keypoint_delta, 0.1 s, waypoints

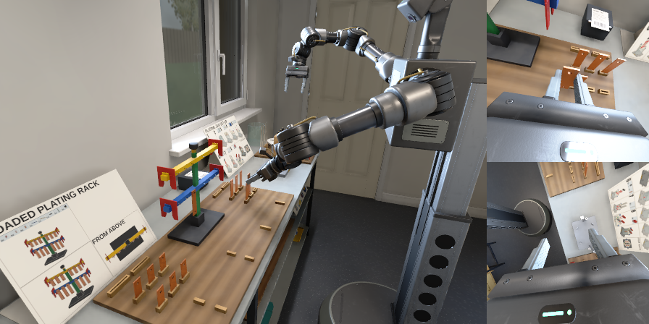R 267 178 1531, -17 92 -34, -90 0 43, 76. L 35 507 1118, -74 61 30, 38 0 93, 25. Base. Camera 654, 0 36 93, 100 -1 0

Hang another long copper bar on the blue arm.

R500499499502500501502500500 L454482462503516474521516518 B500500500
